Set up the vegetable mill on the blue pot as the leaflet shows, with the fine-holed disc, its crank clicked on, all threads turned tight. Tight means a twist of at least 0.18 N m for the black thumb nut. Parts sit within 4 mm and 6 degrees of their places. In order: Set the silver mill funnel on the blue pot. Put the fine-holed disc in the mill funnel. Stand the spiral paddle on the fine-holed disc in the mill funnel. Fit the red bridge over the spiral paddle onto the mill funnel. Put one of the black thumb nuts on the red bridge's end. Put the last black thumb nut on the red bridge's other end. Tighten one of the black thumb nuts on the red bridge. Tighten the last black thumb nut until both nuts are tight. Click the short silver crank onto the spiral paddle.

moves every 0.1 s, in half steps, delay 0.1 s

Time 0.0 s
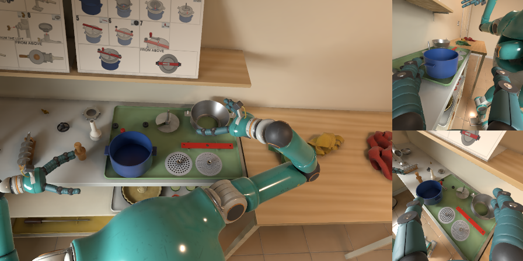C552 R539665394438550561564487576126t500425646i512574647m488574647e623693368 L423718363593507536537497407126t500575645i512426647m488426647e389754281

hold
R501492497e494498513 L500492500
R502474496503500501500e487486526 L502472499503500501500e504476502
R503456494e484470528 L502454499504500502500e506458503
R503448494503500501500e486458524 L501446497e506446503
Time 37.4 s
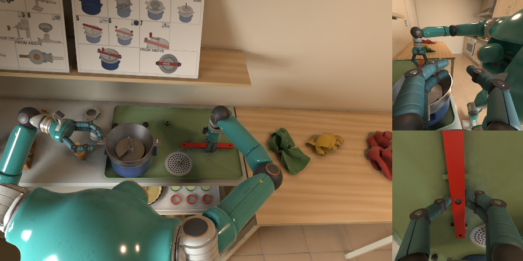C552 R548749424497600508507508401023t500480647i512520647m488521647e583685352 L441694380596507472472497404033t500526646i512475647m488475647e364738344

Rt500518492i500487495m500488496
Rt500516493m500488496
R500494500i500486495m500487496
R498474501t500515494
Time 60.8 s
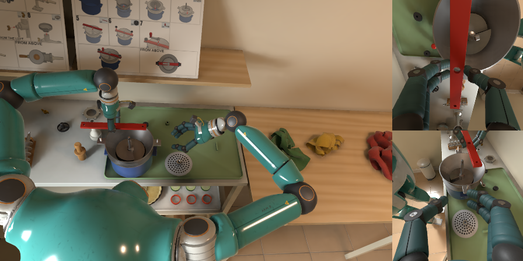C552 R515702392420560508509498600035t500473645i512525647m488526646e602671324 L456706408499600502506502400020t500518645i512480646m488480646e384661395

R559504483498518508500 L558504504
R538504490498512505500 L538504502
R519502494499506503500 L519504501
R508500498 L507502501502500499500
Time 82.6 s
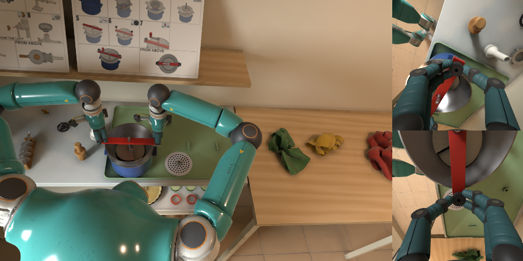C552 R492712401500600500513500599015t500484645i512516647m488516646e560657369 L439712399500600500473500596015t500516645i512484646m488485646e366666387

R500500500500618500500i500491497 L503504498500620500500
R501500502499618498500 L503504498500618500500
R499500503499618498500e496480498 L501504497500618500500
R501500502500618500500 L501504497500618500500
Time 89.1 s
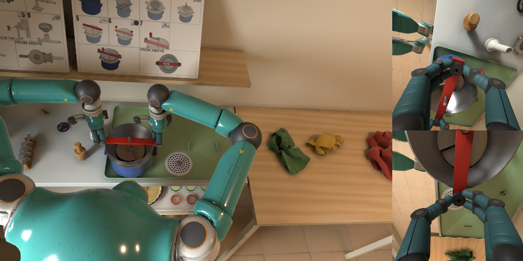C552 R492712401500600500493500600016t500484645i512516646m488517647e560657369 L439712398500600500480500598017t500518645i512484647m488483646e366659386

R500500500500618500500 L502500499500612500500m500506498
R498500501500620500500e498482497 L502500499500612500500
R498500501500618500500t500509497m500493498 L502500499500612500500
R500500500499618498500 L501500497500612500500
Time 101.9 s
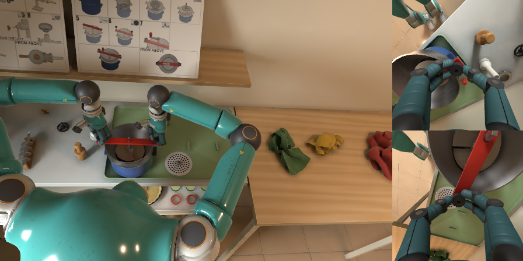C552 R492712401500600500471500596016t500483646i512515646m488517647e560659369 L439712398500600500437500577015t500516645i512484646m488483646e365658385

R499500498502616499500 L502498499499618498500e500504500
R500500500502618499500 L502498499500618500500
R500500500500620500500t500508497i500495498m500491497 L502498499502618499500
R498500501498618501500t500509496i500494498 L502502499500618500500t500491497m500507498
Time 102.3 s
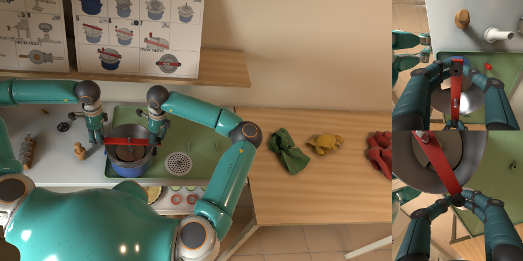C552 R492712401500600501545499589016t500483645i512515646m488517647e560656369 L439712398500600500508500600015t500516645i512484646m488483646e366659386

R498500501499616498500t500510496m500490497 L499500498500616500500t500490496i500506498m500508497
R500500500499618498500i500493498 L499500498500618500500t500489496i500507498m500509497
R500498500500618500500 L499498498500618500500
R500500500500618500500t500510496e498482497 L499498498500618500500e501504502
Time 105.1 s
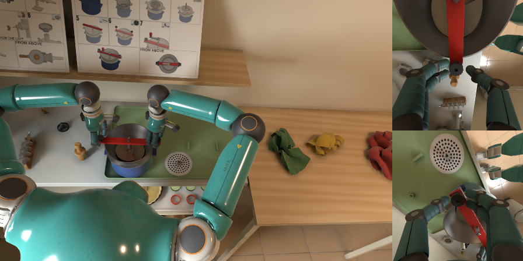C552 R492712402500600500471500404030t500475646i512522646m488523647e558644367 L439713397500600500510500401030t500525646i512477647m488477647e366668387

R498502501500380500500 L503500501500380500500
R497500499501382502500 L500500500500380500500
R499500498501382502500e504512502 L500500500500380500500
R499500498500382500500 L501500502500382500500e499484498
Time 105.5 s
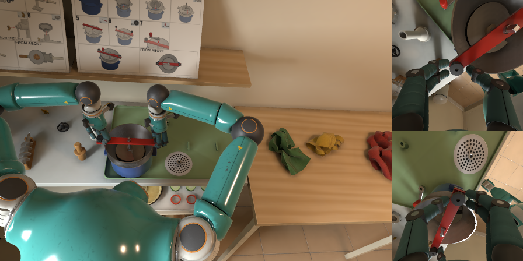C552 R492712401500600500556500417030t500476646i512523646m488523647e559649368 L439713398500600500584500445030t500525646i512477647m488477647e366666387

R499500498500380500500 L501500502500382500500
R499500498500380500500 L499498503500382500500
R502500499500380500500 L498500501500380500500
R500500500501382502500 L499500503500380500500
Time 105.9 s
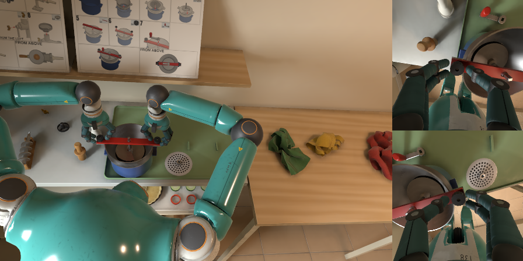C552 R492713401500600500600500491030t500476646i512523646m488523647e559652369 L439712398500600500596500530030t500525646i512477647m488477647e366663387

R499500498501380502500 L501500502500380500500
R501500497500380500500e502508499 L498500501500380500500e500484496
R502500499500380500500 L497500499500380500500
R502500499500382500500 L497498499500382500500
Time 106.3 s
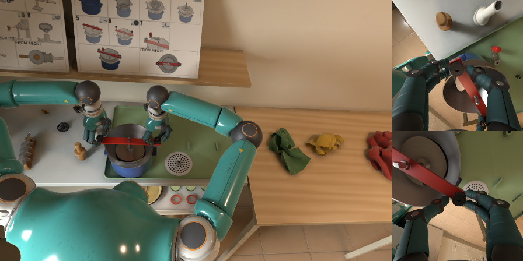C552 R492712401500600501561499579030t500476646i512523646m488523647e560655369 L439712398501600501526499596030t500525646i512477647m488477647e365660386

R502502499498382501500 L498502501498382501500
R501498502500380500500 L500500500500382500500
R503500501500380500500 L499500498500380500500e498484497
R502500499501382502500e503506501 L499500498500380500500
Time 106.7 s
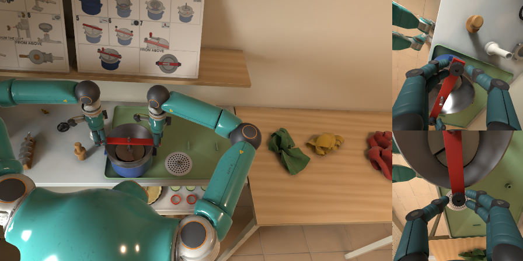C552 R492712401500600500488500599030t500476646i512523646m488523647e560658369 L439713398500600500452500588030t500525646i512477647m488477647e365659385

R500500500501382502500 L499498498500382500500
R501498502500388500500 L500498500500390500500
R500502500500428500500 L498502501498428501500
R500500500500474500500
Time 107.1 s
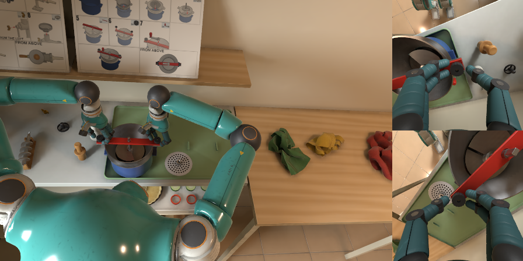C552 R492712401500600500420500559030t500476646i512523646m488523647e560660370 L439712398500600500403500525030t500525646i512477647m488477647e365656385

L500500500500496500500
hold
hold
R501498502500502500500t500504500i500497501m500495500 L500500500500502500500t500495500i500504500m500504500
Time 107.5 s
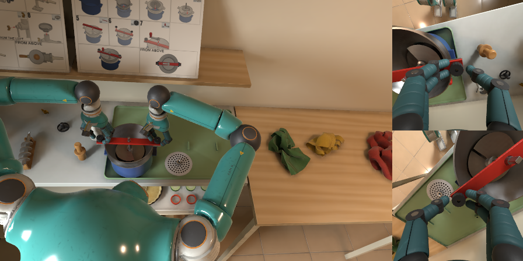C552 R492712401500600500417500556030t500476646i512523646m488523647e560661370 L439712398500600500402500520030t500525646i512477647m488477647e365656385

R501498502500504500500t500505500i500496501m500494500 L500500500500504500500t500494500i500505500m500505500
R501498502500506500500t500505500i500496500 L500500500500506500500t500494500i500505500m500505500
R500498500500508500500t500505500i500494500m500494500 L500500500500508500500t500494500i500505500m500505500
R500500500500512500500t500505500i500494500m500494500 L500500500500514500500t500494500i500505500m500505500
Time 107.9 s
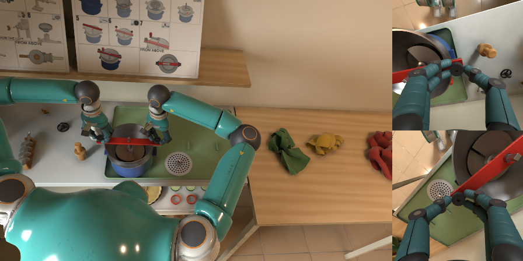C552 R492712401500600500419500558021t500480645i512519647m488518647e560660370 L439712398500600500403500523020t500519646i512481647m488481647e365656385

R500500500500524500500t500505500m500499499 L500500500500526500500t500499500i500505500m500505500
R499500498500562500500t500501500i500499500m500497499 L503500501500560500500t500495498i500503499m500504499
R499502498500598500500t500508497i500494498m500492497 L503500501500596500500t500487494i500508496m500509496
R499502498499614498500t500514493i500489495m500487495e499486498 L501500502500616500500t500479490i500513494m500513494
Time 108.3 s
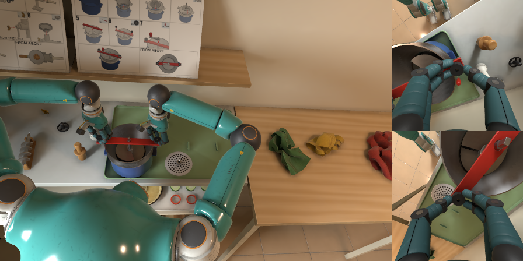C552 R492712401500600500443500582017t500482646i512516647m488517647e560660370 L439712398500600500416500554017t500518646i512484647m488484647e365657385

R499500498499618498500t500515493m500487495 L501500502500618500500t500478490i500513495m500514494
R498500501500620500500t500515494i500489496m500487496 L503498501500620500500i500514495m500515494e501504502
R498500501500618500500m500487496 L502498499500618500500
R500498500500618500500 L502498499499618498500
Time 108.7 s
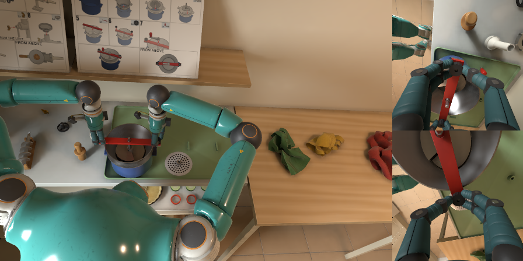C552 R492712401500600500526500597014t500483645i512515646m488515647e560657369 L439713398500600500487500599014t500515645i512484646m488484646e366659386

R498500501500620500500 L502500499499620498500
R498500501500620500500e496482498 L502500499500618500500
R498500501499620498500 L501498497502620499500
R500500500499618498500t500516493i500489496m500487495 L501498497500620500500
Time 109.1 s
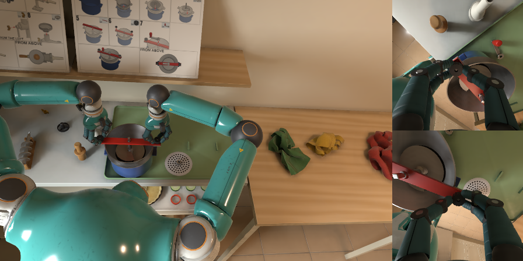C552 R492712401500600500591500541014t500483645i512515646m488515647e559654369 L440713398500600500569500573014t500515645i512485646m488484646e366662386

R500500500500618500500 L499500498500618500500e501504502
R500500500500620500500 L499498498500618500500
R500500500500616500500 L499498498500618500500
R501500502500594500500e498482497 L499500498500608500500
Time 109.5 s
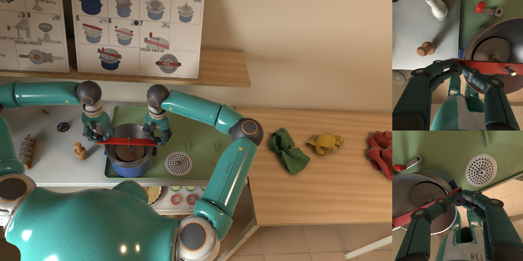C552 R492712402500600500585500447014t500484645i512515646m488515647e559651368 L440713398500600500598500483014t500516645i512485646m488484646e367664387

R500500500500570500500 L499500498499592498500
R500500500500560500500 L499498498499576498500
R500500500500556500500 L499498498500564500500
R500500500499556498500 L499498498500558500500
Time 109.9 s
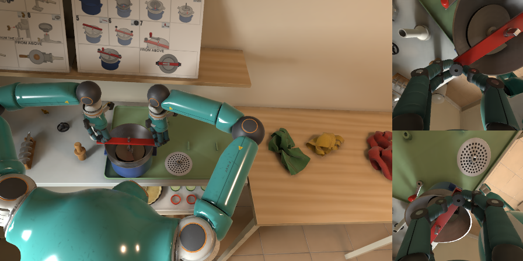C552 R492712402500600500555500417014t500484645i512515646m488515647e559649368 L440713398500600500576500435014t500516645i512485646m488484646e366666387

R500500500499556498500 L499498498500556500500
R500500500500556500500 L499498498500556500500
R500500500500556500500 L499498498499556498500
R500500500500556500500t500518492i500487495m500484494 L499498498499556498500e496498498
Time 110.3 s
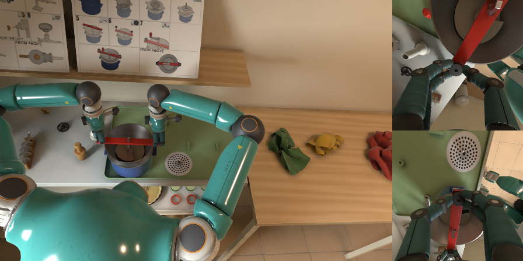C552 R492712402500600500511500401014t500484645i512515646m488515647e558647367 L439713398500600500538500408014t500515645i512484646m488484646e366667387

R500500500500554500500t500520491i500485494m500483493 L499500498500554500500
R500500500500540500500 L500500500500542500500
R500500500502528499500 L500498500500528500500
R500498500502520499500 L500498500500522500500
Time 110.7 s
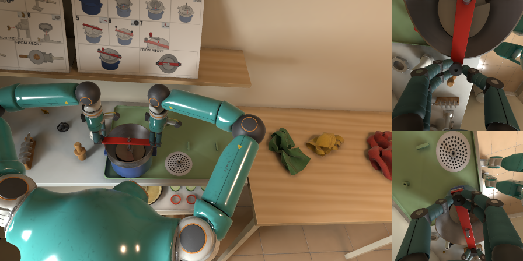C552 R492712402500600500483500401014t500484645i512514646m488515647e558646367 L439713398500600500511500401014t500515645i512484647m488484646e366667387

R500500500500496500500 L500500500500496500500t500481491i500516493
hold
hold
hold
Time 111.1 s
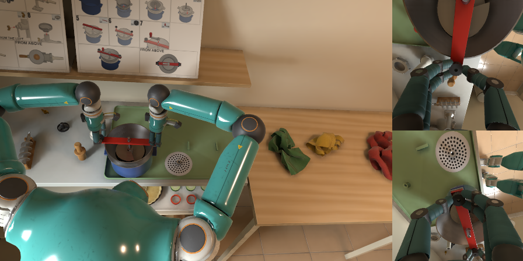C552 R492712402500600500483500402014t500484645i512515646m488515647e558646367 L439713398500600500511500401014t500515645i512484646m488484646e366667387

hold
R500500500500524500500
R500500500500546500500
R500500500500556500500
R500500500500556500500
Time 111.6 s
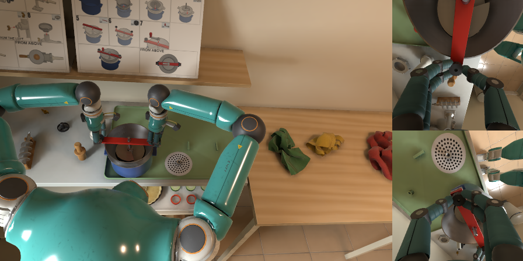C552 R492712401500600500462500407014t500484645i512514646m488515647e558645367 L439713398500600500511500401014t500515645i512484646m488484646e366667387

R500500500500542500500
R500500500500528500500
R500500500500492500500 L500500500
hold
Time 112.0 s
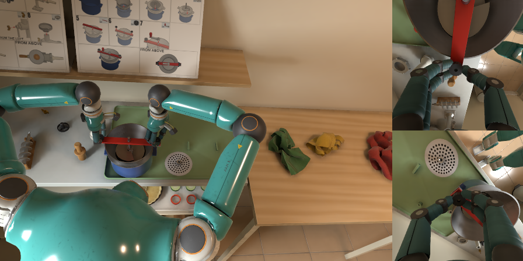C552 R493712401500600500440500420014t500484645i512514646m488515647e558644366 L439713398500600500511500401014t500515645i512484646m488484646e366667387

hold
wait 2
R502500503500498500500 L502500499500498500500
R501500506500496500500 L502500496500496500500
R501500506500496500500 L504500495500496500500
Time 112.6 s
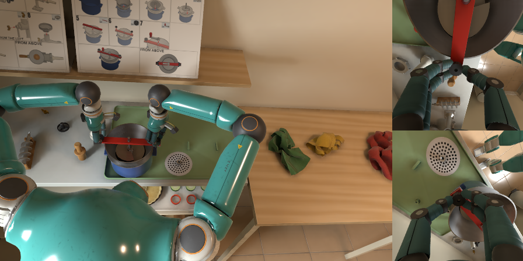C552 R493712402500600500447500415014t500484645i512514646m488515647e558645367 L439713398500600500512500401014t500515645i512484646m488484646e366667387

R503500505500496500500 L503500498500496500500
hold
L502500499
hold
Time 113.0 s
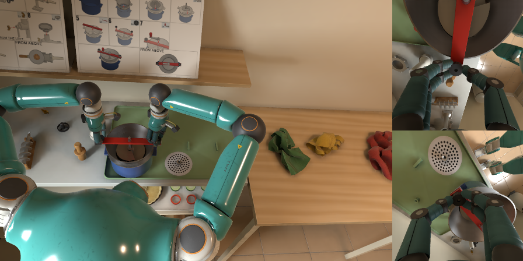C552 R493712402500600500450499414014t500484645i512514646m488515647e558645367 L440713397500600500515500401014t500515645i512484646m488484646e367667387

hold
R501498502500498500500t500515494i500489496m500487495 L500498500500498500500t500486494i500512496m500512496
R501498502500496500500t500505498i500496499m500495499 L500498500500494500500t500495498i500504499m500504499
R500498500500494500500t500499500i500501500m500501500 L500498500500494500500t500501500i500499500m500499500
R500498500502492499500t500498500i500502500m500502500 L500498500500494500500t500502500i500498500m500498500
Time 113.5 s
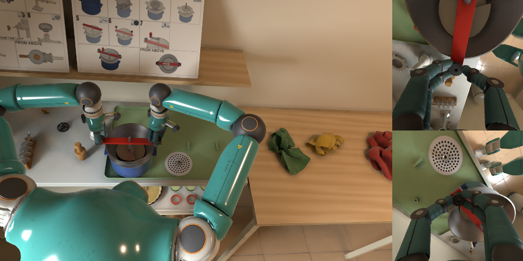C552 R493712403500600500451499413015t500483645i512515647m488516647e558645367 L440713397500600500518500402015t500516645i512483647m488484647e367667388

R500498500500492500500t500497500i500503500m500503500 L500498500500494500500t500503500i500497500m500497500
R500494500500494500500t500501500i500499500m500499500 L500494500500494500500t500499500i500501500m500500499
R500476500500496500500t500496499i500504499m500505499 L500476500500494500500t500505500i500496500m500496500
R500458500501492502500t500493500i500508500m500508499 L504458502t500506500i500494500m500495500
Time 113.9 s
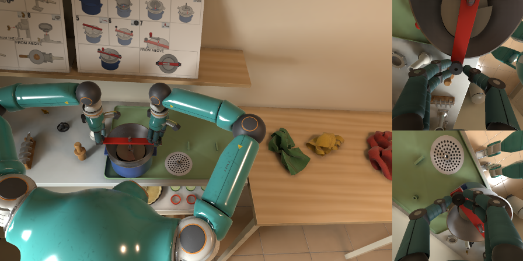C552 R493711403500600500456500410020t500481645i512517647m488518648e558645367 L440712397500600500522500402019t500518646i512481647m488482647e367667388

R509454500502466508500 L515452510503492501500
R518466499505440513500i500506500m500505500 L529462518505484502500i500498500e533464513
R524480498510424517500 L548474532509476504500e549458521
R526488497514418520500t500499500 L561484543514470504500t500501500e566468527
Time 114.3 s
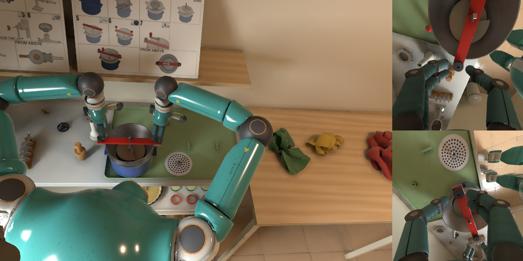C552 R495702403493600502485501401034t500474645i512525647m488526647e562643364 L444702400499600503531503405030t500524646i512476647m488477647e371661389

R527494499515416519500 L569498548515468503500
R525496500518416520500 L572504549517466502500
R524500498523418519500 L570510550516466500500
R526500497526418517500e549528465 L568516551516464500500
